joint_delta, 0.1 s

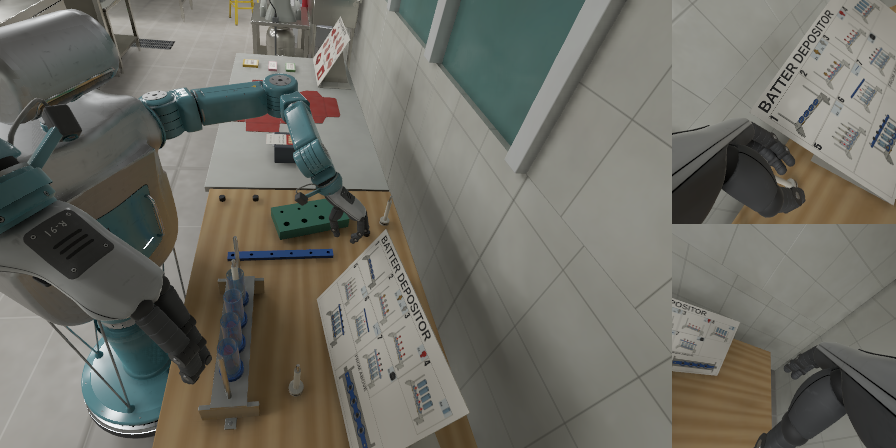R joints 120 31 -50 73 66 -114 32, 553 -250 543, 0 0 -100, 100 0 0, 96, tips 15 -12 123, 21 106 124, 4 106 125. L joints 107 55 -99 107 59 -71 70, 574 281 208, -1 0 -100, -98 -21 1, 27, tips 15 -26 124, 24 -68 126, 7 -68 126. Torso joints 262. Base. Camera 750 -346 856, -23 69 -69, 91 41 11

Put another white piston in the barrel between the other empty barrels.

R495502500505500501502500 L481514480414505584422501t500500500i500501500m500500500 T502 B500500500
